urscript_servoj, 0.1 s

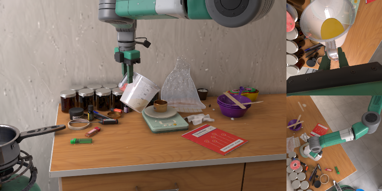R joints -47 84 106 64 87 72 46, 596 161 207, 1 -3 -100, -89 -46 1, 21. Torso joints 158. Base. Camera -719 329 630, 92 -16 -35, -17 -99 2
servoj([-0.8176, 1.4715, 1.8416, 1.1155, 1.5101, 1.2653, 0.7943])
rq_move(207)
set_torso([0.158])
set_base([0.000, 0.000, 0.0000])

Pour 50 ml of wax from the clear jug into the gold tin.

servoj([-0.7346, 1.5030, 1.8751, 1.0896, 1.5321, 1.3250, 0.7016])
rq_move(255)
